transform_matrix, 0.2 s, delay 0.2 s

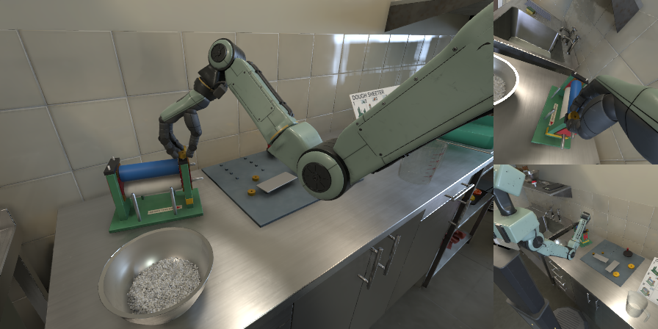R 708 17 196, 4 1 -100, 78 63 4, 17, tips 21 38 148, 28 74 150, 5 73 149, -16 69 146. Base. Camera 209 378 448, 55 -71 -45, -79 -61 -2
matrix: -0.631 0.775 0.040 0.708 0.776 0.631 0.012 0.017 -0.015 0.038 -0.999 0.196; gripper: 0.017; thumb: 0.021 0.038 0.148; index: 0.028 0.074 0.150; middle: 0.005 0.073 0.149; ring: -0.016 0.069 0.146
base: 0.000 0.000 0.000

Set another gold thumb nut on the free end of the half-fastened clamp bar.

matrix: -0.630 0.775 0.040 0.708 0.776 0.630 0.012 0.018 -0.016 0.039 -0.999 0.191; thumb: 0.020 0.037 0.148; index: 0.028 0.075 0.150; middle: 0.005 0.074 0.150; ring: -0.016 0.070 0.146
